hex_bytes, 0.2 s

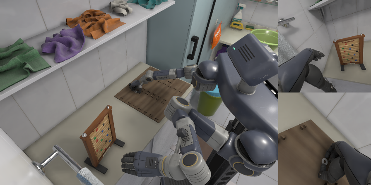R -25 1069 1085, 0 100 0, -88 0 47, 10, tips 18 29 106, 18 64 107, 6 44 74, -10 41 66, -21 40 59. L 8 653 298, -18 92 34, 97 22 -9, 96, tips 15 12 123, 21 -106 124, 4 -106 125, -13 -107 122, -28 -104 102. Base. Camera 1852, 0 70 71, 100 0 0

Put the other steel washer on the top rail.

800800800800800800ECC7FC80F8018057EF80B800800800800800800800800800800800800800800800000800800800800800800800800800800800800800800800800800800
